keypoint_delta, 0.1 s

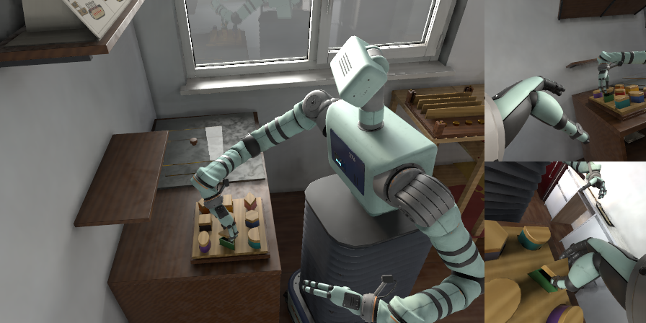R -98 910 741, 0 100 0, 56 0 -83, 32, tips 13 17 104, 21 62 106, 3 60 105. L 163 842 490, -48 62 63, 84 53 12, 81, tips 13 10 103, 18 -89 104, 3 -90 105. Base. Camera 1005, -4 63 78, 100 6 0

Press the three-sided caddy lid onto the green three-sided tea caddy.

R501501499507501488490501513t502529490i496480494m502485495 L500500500500500500500500500 B500500500
